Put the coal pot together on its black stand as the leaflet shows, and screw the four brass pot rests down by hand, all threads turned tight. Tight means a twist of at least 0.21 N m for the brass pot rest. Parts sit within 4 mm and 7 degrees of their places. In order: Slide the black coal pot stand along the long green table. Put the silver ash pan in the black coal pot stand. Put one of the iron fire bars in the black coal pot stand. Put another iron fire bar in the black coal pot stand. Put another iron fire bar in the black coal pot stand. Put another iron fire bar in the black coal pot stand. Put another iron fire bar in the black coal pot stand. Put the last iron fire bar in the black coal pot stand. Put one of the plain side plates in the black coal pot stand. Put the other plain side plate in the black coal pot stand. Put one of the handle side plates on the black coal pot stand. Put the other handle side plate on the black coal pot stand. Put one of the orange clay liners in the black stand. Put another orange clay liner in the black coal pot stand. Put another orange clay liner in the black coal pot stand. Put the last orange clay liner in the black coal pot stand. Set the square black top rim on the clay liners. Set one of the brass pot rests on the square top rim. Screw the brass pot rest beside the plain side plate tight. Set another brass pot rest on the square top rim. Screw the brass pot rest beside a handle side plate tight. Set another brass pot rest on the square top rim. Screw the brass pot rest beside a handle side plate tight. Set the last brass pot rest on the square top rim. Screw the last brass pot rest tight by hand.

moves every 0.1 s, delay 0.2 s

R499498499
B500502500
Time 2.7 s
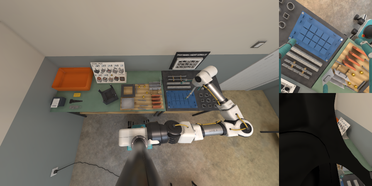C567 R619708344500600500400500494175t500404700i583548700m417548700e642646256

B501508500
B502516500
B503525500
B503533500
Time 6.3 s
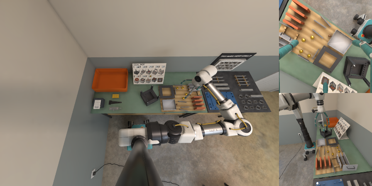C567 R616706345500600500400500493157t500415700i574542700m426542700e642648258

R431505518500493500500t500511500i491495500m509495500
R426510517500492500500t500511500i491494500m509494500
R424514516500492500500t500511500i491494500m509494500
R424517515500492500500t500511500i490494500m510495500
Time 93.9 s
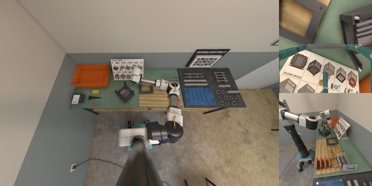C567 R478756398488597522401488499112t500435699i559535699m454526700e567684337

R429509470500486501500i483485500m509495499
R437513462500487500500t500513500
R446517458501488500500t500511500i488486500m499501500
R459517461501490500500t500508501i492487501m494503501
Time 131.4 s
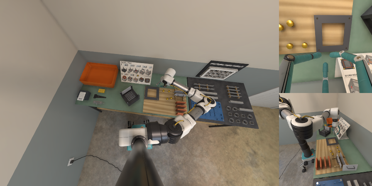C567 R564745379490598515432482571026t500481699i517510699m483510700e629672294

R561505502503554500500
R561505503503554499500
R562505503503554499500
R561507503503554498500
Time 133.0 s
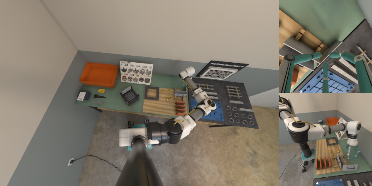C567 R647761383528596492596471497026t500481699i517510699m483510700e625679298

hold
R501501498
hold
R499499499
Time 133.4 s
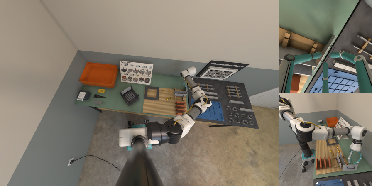C567 R651766383528595488594470483026t500481699i517510699m483510700e623680300

R499499499500500500500
hold
hold
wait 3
R498497499
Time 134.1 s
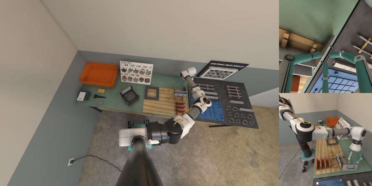C567 R652766383528595488594470483026t500481699i517510699m483510700e623680300

hold
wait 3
R501504498
R503510497
R505518496
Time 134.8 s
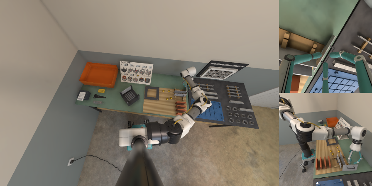C567 R652766383528595488594470483026t500481699i517510699m483510700e623680300

R506522495
R506522495
R505519496
R503511497
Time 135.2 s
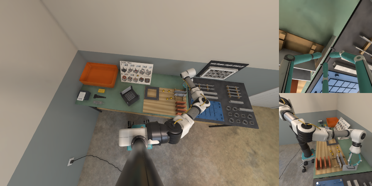C567 R654773382528595488594470483026t500481699i517510699m483510700e621683301

hold
hold
R499499498t500503500i498498500m503498500
Rt500505500i496497500m505497500
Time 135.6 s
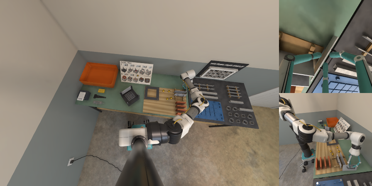C567 R655777382528595488594470483026t500481699i517510699m483510700e621684301

Rt500505500m505497500
Rt500505500i496498500m505497500
Rt500505500i496498500m505497500
Rt500505500i496498500m505497500
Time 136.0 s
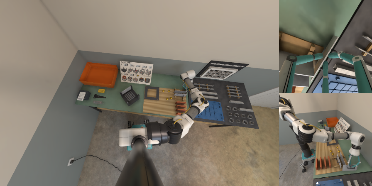C567 R655777382528595488594470483014t500487699i512507699m489506700e621684301

Rt500505500i496498500m505497500
Rt500499500i496498500m505497500
Ri496497500m500499499
R499499499t500499499i496497500m499500499
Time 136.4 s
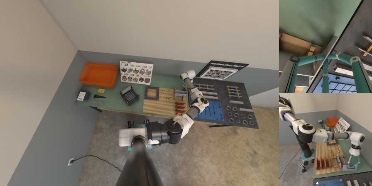C567 R655777382528595488594470483004t500490700i507505699m494504700e621684301

Rt500501500i499499500m502498499
Rt500510497i489494495m514492495
Rt500519492i479487488m525486488
Rt500525489i471483483m531482482
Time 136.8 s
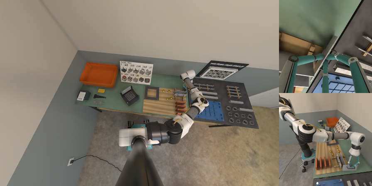C567 R655777382529595488594470483001t500490699i505503700m495503700e621684301

Rt500523490
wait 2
R501495497
R503493495
R503493491501500499500
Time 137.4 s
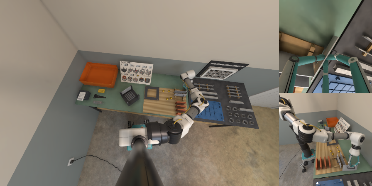C567 R655777382528595488594470483000t500492698i504503699m497503699e620684301

R501495488501499498500
R499497485502498498500
R497498485503498498500
R497498484503498498500
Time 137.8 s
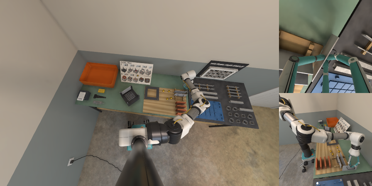C567 R656776379530595489594469484000t500493698i504503699m497503699e623683297

R496498483503499498500
R496498485503499498500
R496499486
R497499490501499499500
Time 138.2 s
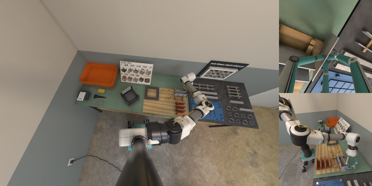C567 R655776375532594493593467484000t500493698i504503699m497503699e628681290

hold
hold
hold
hold
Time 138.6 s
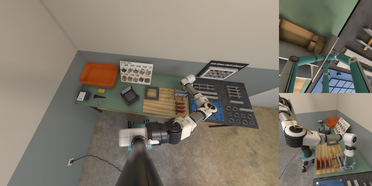C567 R655777372533594495593466485000t500493698i504503699m497503699e629681288

hold
R500498498
R501499498
R501500498
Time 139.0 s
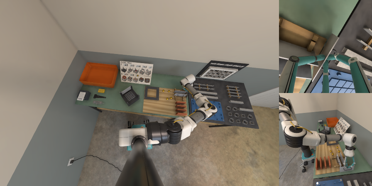C567 R655777372533594494593466485000t500493698i504503699m497503699e629681288

hold
R497499499
R495499499
R494499499
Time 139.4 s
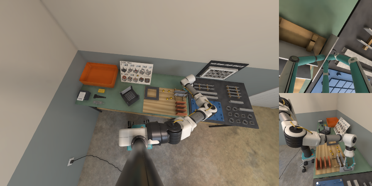C567 R655778372533594494593466485000t500493698i504503699m497503699e629681288

R494499499
R495498499
R496498499
R497498499
